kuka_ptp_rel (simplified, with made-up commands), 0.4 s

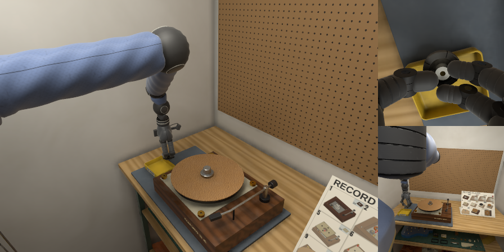R joints 94 17 -125 82 -56 8 -83, 847 -78 81, 1 1 -100, -52 -85 -1, 3, tips 0 -15 158, 15 17 161, -15 6 158. Torso joints 897. Base. Camera 121 -862 796, 67 58 -47, 63 -77 -5

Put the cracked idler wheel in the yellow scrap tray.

PTP_REL {A1 1.00, A2 -0.21, A3 -2.54, A4 4.85, A5 2.28, A6 -1.36, A7 -10.90}
GRIP(0.0)
SET_thumb({thumb_x 0.0, thumb_y -0.3, thumb_z 1.1})
SET_index({index_x 0.0, index_y -1.7, index_z -0.6})
SET_torso({t1 6.1})
